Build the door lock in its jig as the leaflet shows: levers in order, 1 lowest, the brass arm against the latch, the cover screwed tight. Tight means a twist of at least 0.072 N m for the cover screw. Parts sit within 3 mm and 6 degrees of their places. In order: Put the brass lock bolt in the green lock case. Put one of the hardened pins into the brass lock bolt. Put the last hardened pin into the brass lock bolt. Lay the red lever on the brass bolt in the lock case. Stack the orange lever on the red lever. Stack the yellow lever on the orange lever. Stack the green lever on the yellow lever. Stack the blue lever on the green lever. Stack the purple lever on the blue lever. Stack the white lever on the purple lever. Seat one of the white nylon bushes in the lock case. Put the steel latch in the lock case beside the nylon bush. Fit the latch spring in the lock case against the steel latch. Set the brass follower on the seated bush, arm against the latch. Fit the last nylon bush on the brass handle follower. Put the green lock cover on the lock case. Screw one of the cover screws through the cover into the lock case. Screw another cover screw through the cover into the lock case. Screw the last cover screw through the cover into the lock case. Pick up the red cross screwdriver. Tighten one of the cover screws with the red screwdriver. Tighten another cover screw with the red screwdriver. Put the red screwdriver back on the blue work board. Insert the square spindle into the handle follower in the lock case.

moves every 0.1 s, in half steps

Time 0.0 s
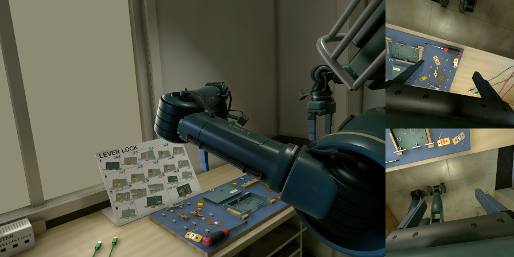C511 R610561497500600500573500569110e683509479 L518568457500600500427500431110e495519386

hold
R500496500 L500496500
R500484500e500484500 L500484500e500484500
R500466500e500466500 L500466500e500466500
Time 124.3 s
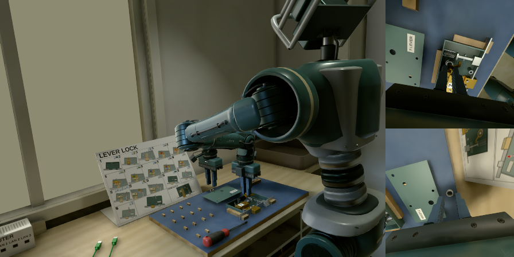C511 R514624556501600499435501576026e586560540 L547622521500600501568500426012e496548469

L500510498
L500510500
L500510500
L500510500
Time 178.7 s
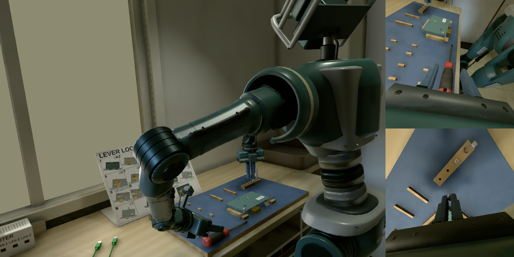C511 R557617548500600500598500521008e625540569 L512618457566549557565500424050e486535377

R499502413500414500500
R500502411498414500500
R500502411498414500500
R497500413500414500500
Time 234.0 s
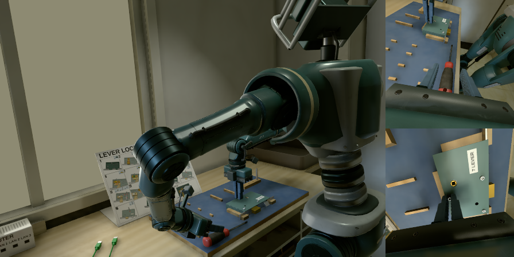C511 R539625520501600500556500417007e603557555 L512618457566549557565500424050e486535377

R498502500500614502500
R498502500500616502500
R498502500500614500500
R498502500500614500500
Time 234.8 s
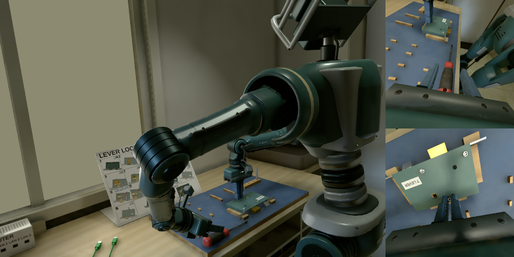C511 R539625520500600500412500453007e608570549 L512618457566549557565500424050e486535377

R498502501500614500500
R498502501502614500500
R498502501502614500500
R498502501500614502500
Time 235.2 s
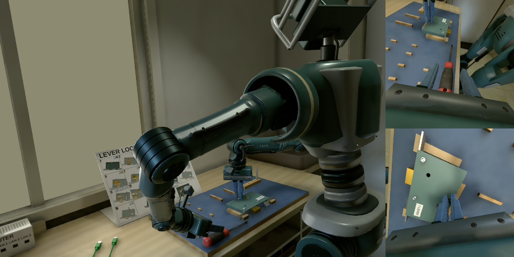C511 R539625520501600500406501533007e610576543 L512618457566549557565500424050e486535377

R498502501500606502510
R500502502500568500508
R500502500500526500500
hold
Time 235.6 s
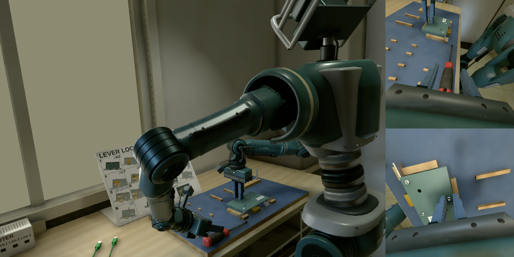C511 R539626520501600500434500575015e611581539 L512618457566549557565500424050e486535377

R500498500500492500500
R500500500500452500500
R498500500500408500500
R498500500500386500500
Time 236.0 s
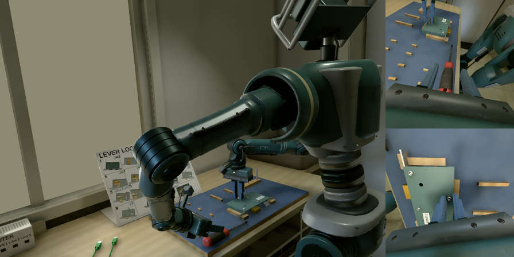C511 R539625520500600500413500549015e610578542 L512618457566549557565500424050e486535377

R500498500500384500500
R502498500500384500500
R500498500500384500500
R500500500500382500500
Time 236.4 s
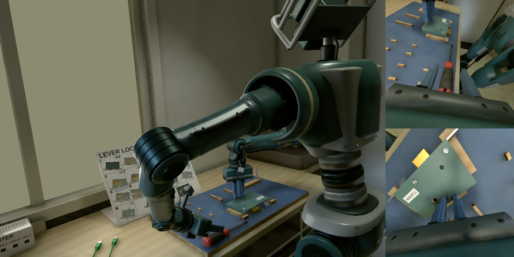C511 R539625520500600500406500466015e608570548 L512618457566549557565500424050e486535377

R500500498500384500500
R500500498500384500500
R500500500500384500500
R500500502500384500500
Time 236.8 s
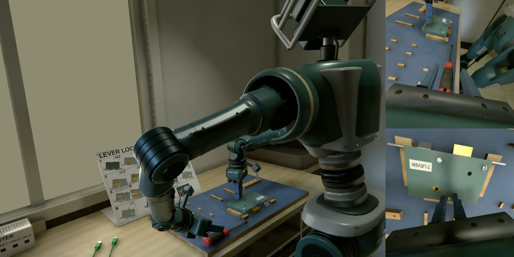C511 R539625520500600500463500407015e606563553 L512618457566549557565500424050e486535377

R500500500500382500500
R500500500500382500500
R500498500500384500500
R500498500500382500500
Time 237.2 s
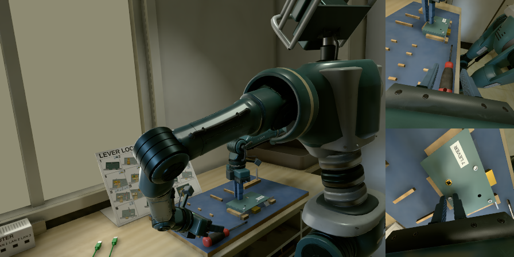C511 R539625520500600500547500411015e603557556 L512618457566549557565500424050e486535377

R500500498500382500500
R500500500500382500500
R502500500500382498500
R500500500500384500500
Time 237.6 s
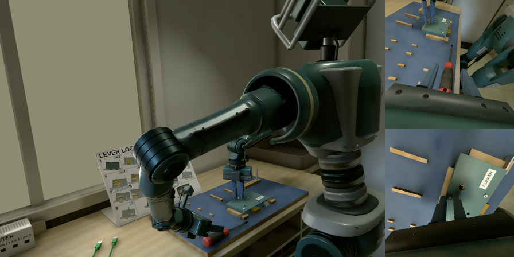C511 R539625520500600500598500478015e600551557 L512618457566549557565500424050e486535377

R500500500500384500500
R500500500500384500500
R500500500500382500500
R500500500500382500500
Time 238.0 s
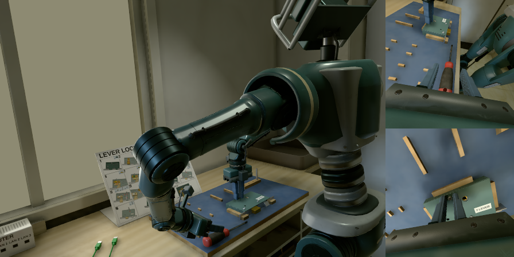C511 R539625520500600500581500559015e598546558 L512618457566549557565500424050e486535377

R500500500500382498500e492486500
R500500500500384500500
R502500500500390500500
R500500500500432500500
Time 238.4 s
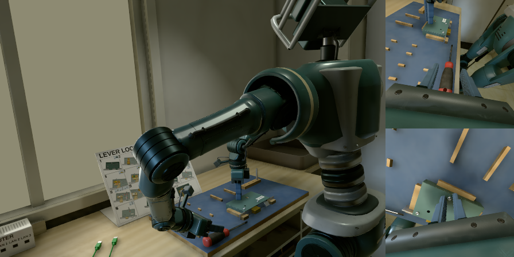C511 R539625520500600500510500599015e597542558 L512618457566549557565500424050e486535377

R498500500500474500500
hold
hold
R502500500500548500484
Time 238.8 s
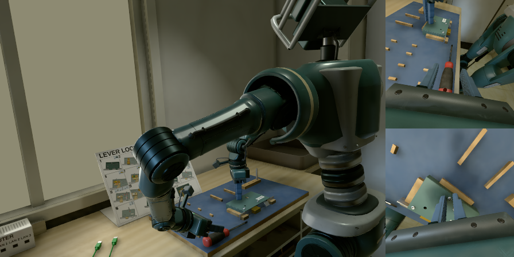C511 R539625520500600500498500600015e596542558 L512618457566549557565500424050e486535377

R502500500500596500500
R500500500500616500500
R500500500500618500500
R500500502500618500500
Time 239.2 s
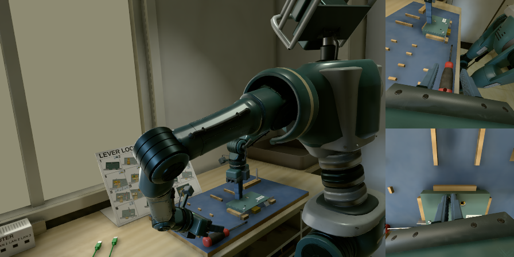C511 R539625520500600500568500573007e598546558 L512618457566549557565500424050e486535377

R500502502500618500500
R500502502500618500500
R500502502500618500500
R500502502500618500500
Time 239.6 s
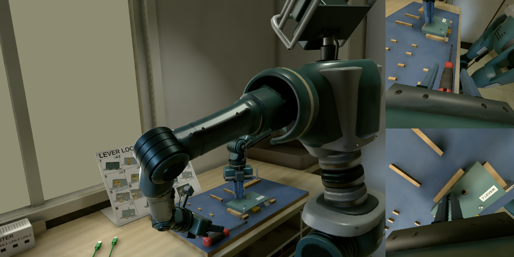C511 R539625520501600500600499496007e600551557 L512618457566549557565500424050e486535377

R500502502500618500500
R500502502500616500500
R500502502500618500500
R500502500500618500500
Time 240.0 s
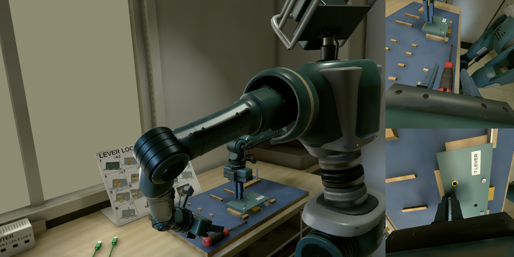C511 R539625520500600499562499421007e603557556 L512618457566549557565500424050e486535377

R500502500500618500500
R500502500500618500500
R500502500500618500500
R500502500500618500500
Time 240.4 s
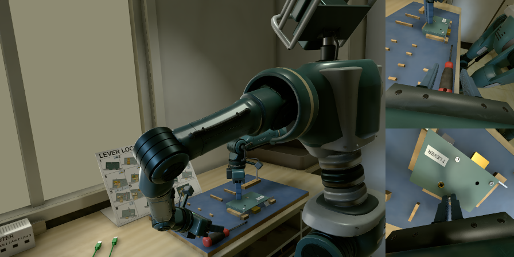C511 R539625520500600500481500402007e606563553 L512618457566549557565500424050e486535377

R500502500500618500500
R500502500500616500500
R500502500500618500500
R500502500500618500500
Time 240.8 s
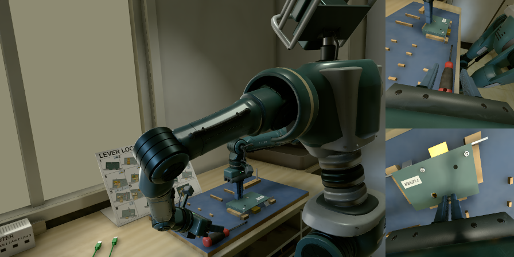C511 R539625520500600500413500451007e608569549 L512618457566549557565500424050e486535377

R498502500500618500500
R498502500500620500500
R498502500500618500500
R498502500500618500500
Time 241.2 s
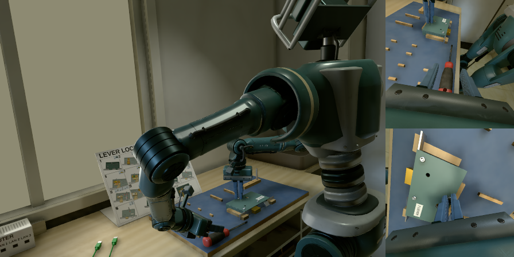C511 R539625520501600500406501534007e610576543 L512618457566549557565500424050e486535377

R498502500500610502510
R498502500500570502508
hold
R498498500500504500500
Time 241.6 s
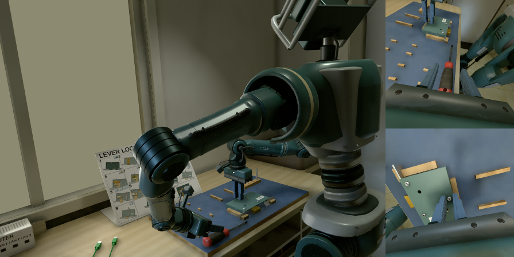C511 R539626520500600500436500577015e611581538 L512618457566549557565500424050e486535377

R500500500500492500500
R500500500500452500500
R500500500500408500500
R498498500500386500500
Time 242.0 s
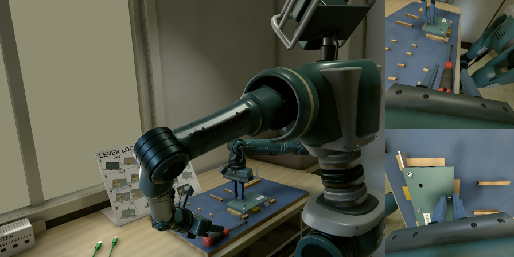C511 R539626520500600500414500552015e610578542 L512618457566549557565500424050e486535377

R500498500500382500500
R500498500500382500500
R500500500500384500500
R500500500500384500500
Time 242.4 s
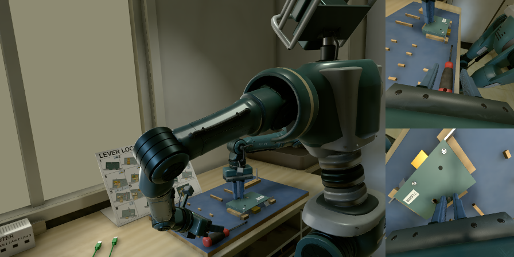C511 R539625520500600500405500469015e608571548 L512618457566549557565500424050e486535377

R500500500500382500500
R500498498500382500500
R500498500500382500500
R500500500500382500500
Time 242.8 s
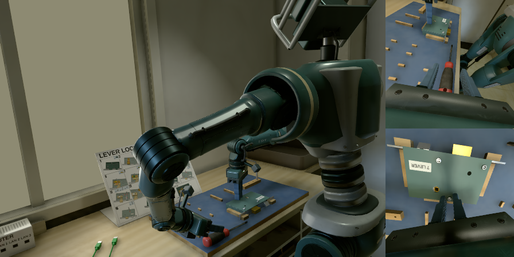C511 R539625520500600500462500408015e606563553 L512618457566549557565500424050e486535377

R500500500500384500500
R500500500500384500500
R500500500500384498500
R500500500500382498500
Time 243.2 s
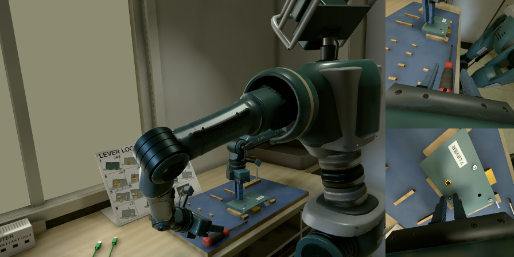C511 R539625520500600500544500410015e603557555 L512618457566549557565500424050e486535377

R500500500500382500500
R502500500498382500500
R502500500500382500500
R500498500500382500500
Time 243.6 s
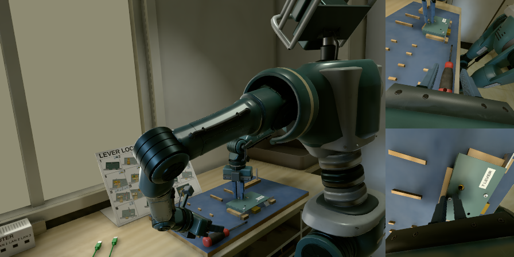C511 R539625520500600500594500465015e601551557 L512618457566549557565500424050e486535377

R500500498500382500500
R500500500500382500500
R500500500500384500500
R500500502500384500500
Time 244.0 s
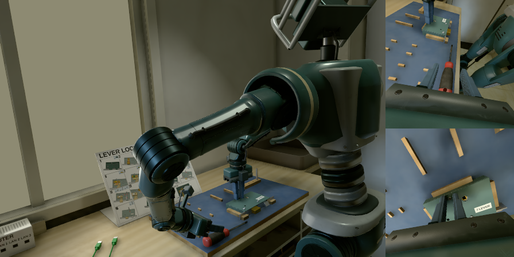C511 R539625520500600500582500557015e598546558 L512618457566549557565500424050e486535377

R500500500500384498500
R500500500500382498500
R500500500500390500500
R500500502500430500500
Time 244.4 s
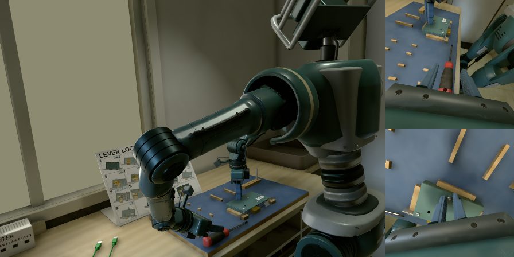C511 R539625520500600500513500599015e596541558 L512618457566549557565500424050e486535377

hold
R500500500500496500500
hold
R500500500500508500484
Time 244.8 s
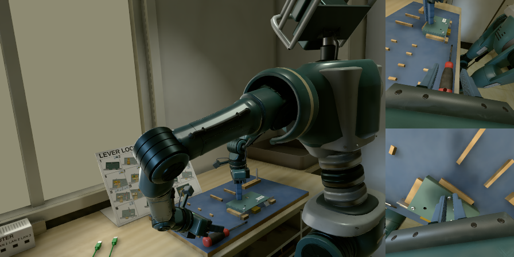C511 R539625520500600500501500600015e596541558 L512618457566549557565500424050e486535377

R500500500500544500500
R500500500500584500500
R500500500500606500500
R500500500500610500500
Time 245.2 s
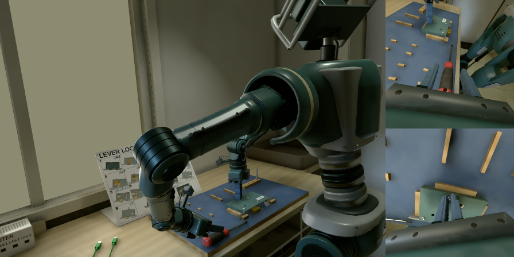C511 R539625520500600500549500587007e597543558 L512618457566549557565500424050e486535377

R500500502500610500500
R500500502500610500500
R500500502500608500500
R500500502500608500500
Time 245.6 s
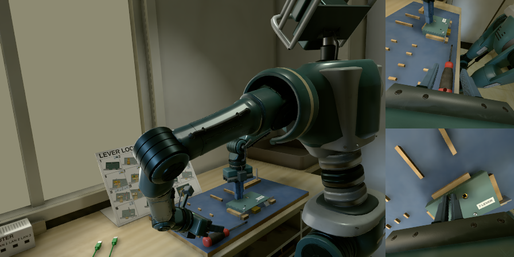C511 R539625520501600500597499525007e599548558 L512618457566549557565500424050e486535377

R500500502500610500500
R500500502500608500500
R500500502502610500500
R500500502502610500500
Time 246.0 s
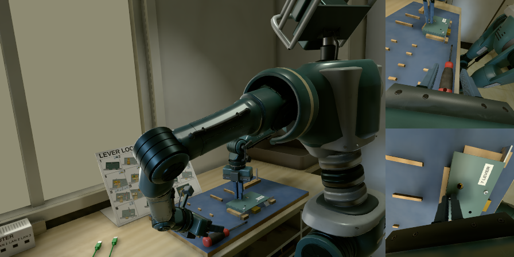C511 R539625520500600500585499448007e601553557 L512618457566549557565500424050e486535377

R500500502500608500500
R500500502500610500500
R500500502500610500500
R500500500500610500500
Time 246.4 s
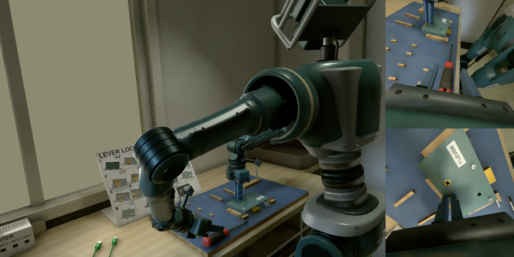C511 R539625520500600500522500402007e604558555 L512618457566549557565500424050e486535377

R500500500500608500500
R500500500500604500500
R500500500500588500500
R500500500500570500500
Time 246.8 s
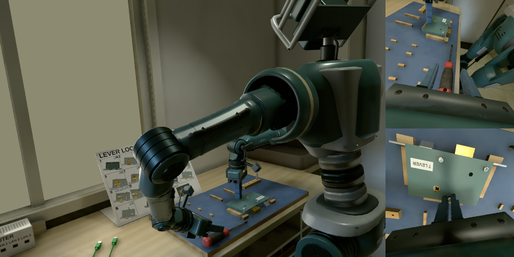C511 R539625520500600500451500413007e606564553 L512618457566549557565500424050e486535377

R500500500500560500500
R500500500500558500500
R500500500500556500500
R500500500500556500500
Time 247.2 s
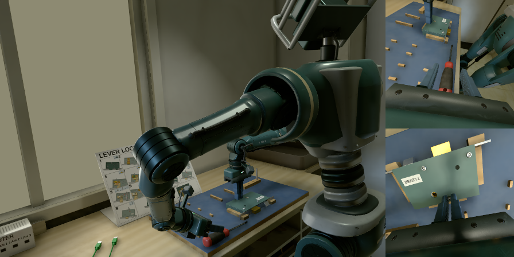C511 R539625520500600500419500442007e607567551 L512618457566549557565500424050e486535377

R500500500500556500500
R500500500500558500500
R500500500500558500500
R500500500500556500500
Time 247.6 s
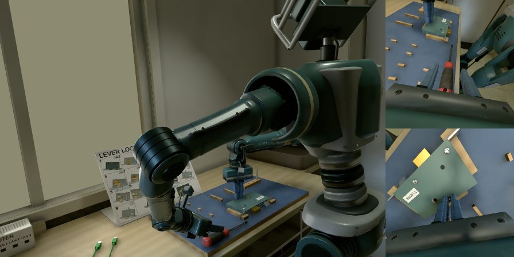C511 R539625520501600500402501480007e608570548 L512618457566549557565500424050e486535377

R500500500500542500500
R500500500500528500500
R500502500500520500500
R500502500500518500500
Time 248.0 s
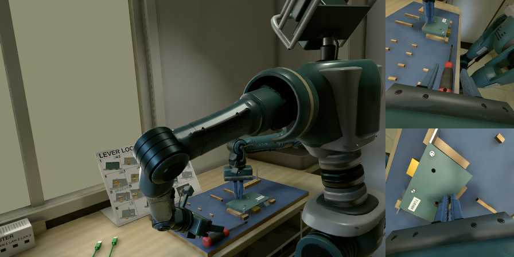C511 R539625520501600500400501503007e609572547 L512618457566549557565500424050e486535377

R500502500500518500500
R498502500500522500500
R498502500500534500500
R498502500500548502500
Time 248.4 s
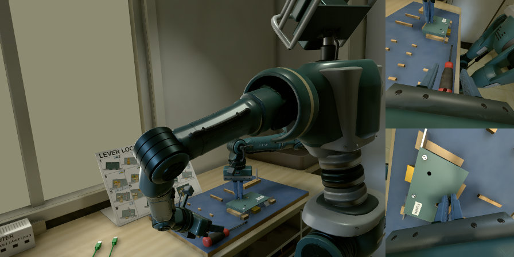C511 R539625520501600500403501522007e609574545 L512618457566549557565500424050e486535377

R498502500500556502500
R498502500500556500500
R498502500500544500500
R498502500500528500500
